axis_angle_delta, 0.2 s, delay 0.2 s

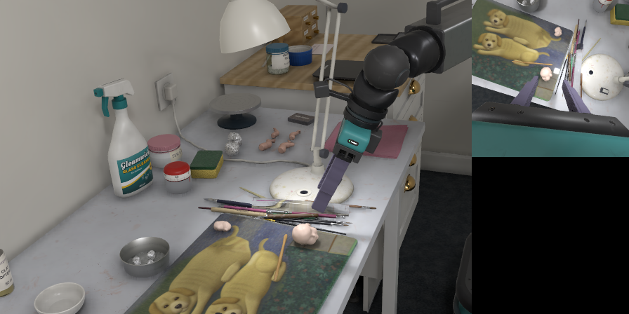R 483 732 105, 40 7 -91, 17 -99 0, 64. Camera 172 1659 656, 42 -80 -43, -90 -43 -8

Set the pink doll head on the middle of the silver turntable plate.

position: 0.2 0.1 -0.4; rotation: 0.25 -0.97 0.00 1.1
